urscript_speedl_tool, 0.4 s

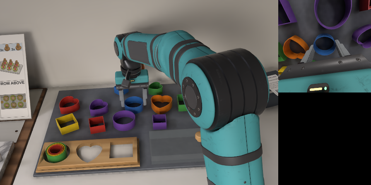R -59 698 955, 0 100 0, -100 0 -5, 67. Camera 734, -3 57 82, 100 6 0

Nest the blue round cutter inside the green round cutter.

speedl(in_tool([0.017, 0.018, -0.100, 0.00, 0.00, 0.00]), a=5)
rq_move(122)
